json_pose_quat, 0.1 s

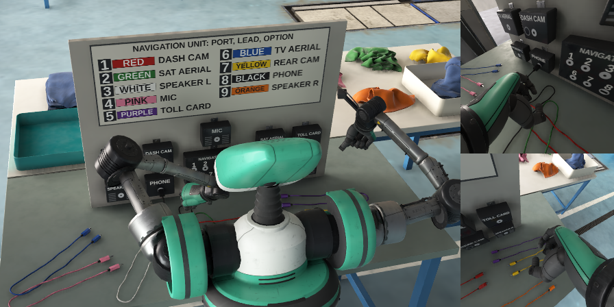R 459 -388 263, 11 40 -91, 62 -74 -26, 12, tips 17 28 106, 18 66 107, 6 43 75, -10 40 66, -21 39 60. L 506 70 96, 39 -23 -89, -51 -86 0, 12, tips 18 -28 106, 17 -67 108, 6 -44 74, -10 -40 66, -21 -39 59. Base. Camera -889 367 1272, 79 -23 -57, -25 -97 3
{"right": {"position": [0.459, -0.388, 0.263], "rotation": [0.178, -0.925, -0.314, -0.118], "gripper": 0.012, "thumb": [0.017, 0.028, 0.106], "index": [0.018, 0.066, 0.107], "middle": [0.006, 0.043, 0.075], "ring": [-0.010, 0.040, 0.066], "little": [-0.021, 0.039, 0.060]}, "left": {"position": [0.506, 0.070, 0.096], "rotation": [0.060, 0.938, -0.257, 0.226], "gripper": 0.012, "thumb": [0.018, -0.028, 0.106], "index": [0.017, -0.067, 0.108], "middle": [0.006, -0.044, 0.074], "ring": [-0.010, -0.040, 0.066], "little": [-0.021, -0.039, 0.059]}, "base": [0.000, 0.000, 0.000]}

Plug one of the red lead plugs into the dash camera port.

{"right": {"position": [0.459, -0.387, 0.264], "thumb": [0.017, 0.027, 0.106], "index": [0.017, 0.066, 0.107], "ring": [-0.010, 0.041, 0.065]}, "left": {"position": [0.504, 0.027, 0.095], "rotation": [0.081, 0.904, -0.367, 0.203]}}
